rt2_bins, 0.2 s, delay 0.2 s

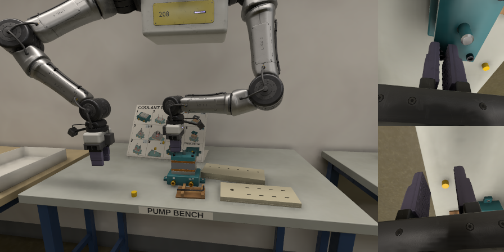R 219 -271 990, 0 0 -100, -100 -8 0, 34. L 70 -38 989, -1 0 -100, 100 -4 -1, 9. Base. Camera 817 111 1240, -97 -13 -21, -13 99 -1

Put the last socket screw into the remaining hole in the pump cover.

0 128 128 128 128 128 128 163 128 128 127 128 128 117 191 128 128 128
